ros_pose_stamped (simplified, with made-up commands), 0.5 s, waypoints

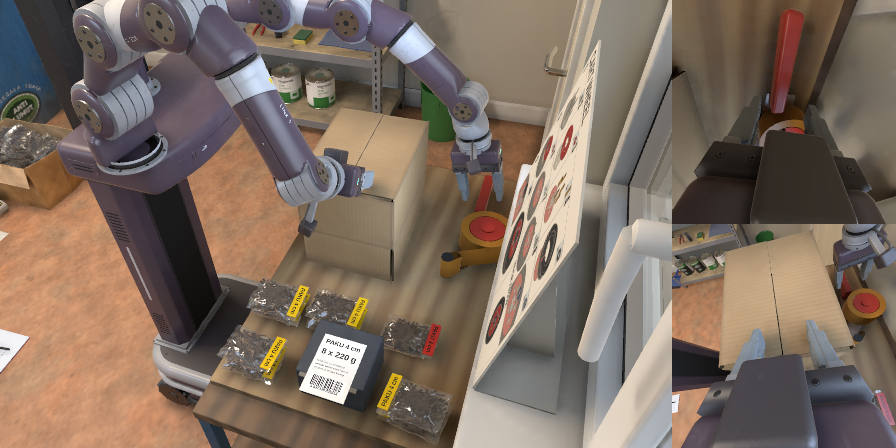R 444 -77 257, 1 82 -58, 100 -1 0, 60. L 662 141 91, 24 0 -97, 97 0 24, 62. Base. Camera 743 -815 896, -30 66 -69, 93 36 -6
right_pose: {position: {x: 0.4441, y: -0.0766, z: 0.2569}, orientation: {x: -0.632, y: -0.625, z: -0.326, w: 0.322}}
right_gripper: {position: 0.0603}
left_pose: {position: {x: 0.6617, y: 0.1406, z: 0.0912}, orientation: {x: 0.702, y: 0.702, z: 0.086, w: 0.084}}
left_gripper: {position: 0.0621}
base: {forward: 0.0000, left: 0.0000, turn_left: 0.000}

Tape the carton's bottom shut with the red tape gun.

right_pose: {position: {x: 0.4443, y: -0.0769, z: 0.2532}, orientation: {x: -0.633, y: -0.626, z: -0.324, w: 0.321}}
left_pose: {position: {x: 0.6662, y: 0.1410, z: 0.0419}, orientation: {x: 0.704, y: 0.703, z: 0.072, w: 0.068}}
base: {forward: -0.0001, left: 0.0000, turn_left: 0.000}
